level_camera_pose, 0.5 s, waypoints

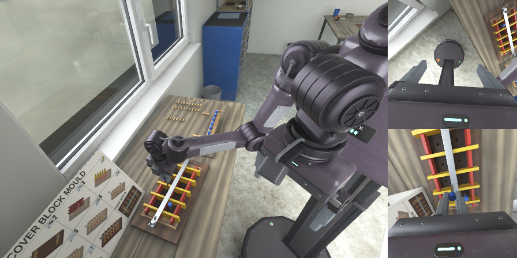R -151 690 481, 1 100 1, 89 0 -46, 14. L 146 334 191, 0 100 0, -55 0 84, 110. Base. Camera 854, -4 66 75, 100 5 0
R462672370501600501589500454014 L537583298500600500445500584110 B500500500

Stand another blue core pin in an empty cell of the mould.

R451684359500600500589500454000
